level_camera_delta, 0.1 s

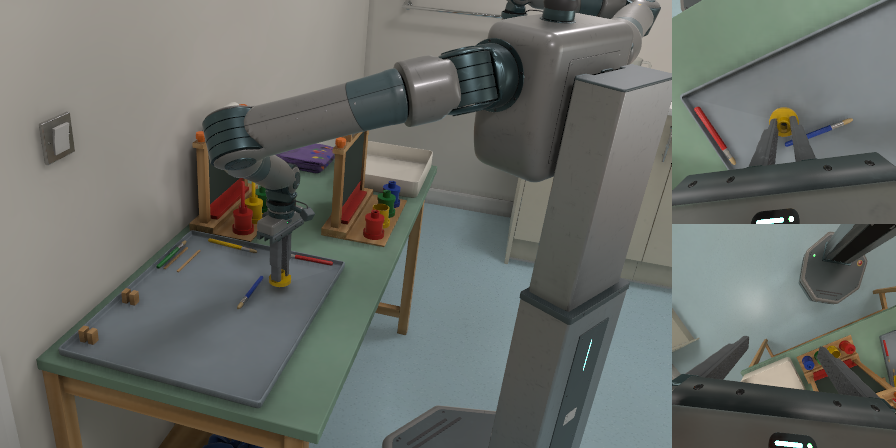R 502 481 1861, 0 100 1, -77 0 -64, 128. L -90 863 1402, 0 100 0, -52 1 -85, 22. Base. Camera 1671, 3 46 89, 100 -6 0

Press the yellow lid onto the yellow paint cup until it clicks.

R500500500 L528465524500502500478 B500500500
